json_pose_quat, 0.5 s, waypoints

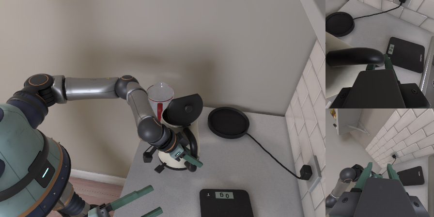R 513 -105 287, 80 60 8, 47 -53 -71, 44. L 606 126 152, 59 23 -77, 49 -87 11, 23. Camera 598 -391 849, -14 72 -68, 98 18 -2
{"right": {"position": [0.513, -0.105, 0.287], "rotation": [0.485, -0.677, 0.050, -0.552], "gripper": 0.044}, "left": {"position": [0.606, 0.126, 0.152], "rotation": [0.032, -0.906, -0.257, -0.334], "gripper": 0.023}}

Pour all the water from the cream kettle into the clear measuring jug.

{"right": {"position": [0.512, -0.105, 0.287]}, "left": {"position": [0.616, 0.152, 0.176], "rotation": [0.035, -0.893, -0.292, -0.339], "gripper": 0.000}}
